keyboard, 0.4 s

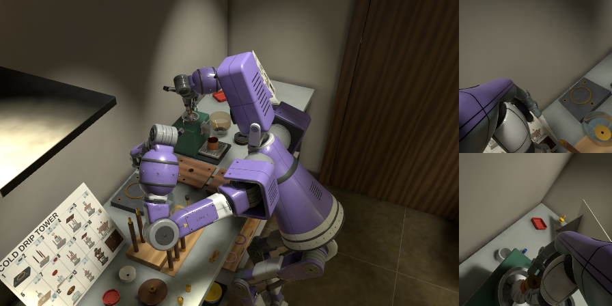R -182 1082 1647, -1 100 0, 30 0 96, 19, tips 14 28 125, 24 63 125, 5 62 125, -10 41 56. L -274 929 1039, 0 100 0, 85 0 -53, 43, tips 15 -18 124, 24 -75 126, 6 -76 125, -10 -40 66. Base. Camera 1313, 0 64 77, 100 -1 0

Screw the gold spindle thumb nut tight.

R> q27 z6 thumb -1 -4 0 index 0 4 0 middle 0 4 0 L> x1
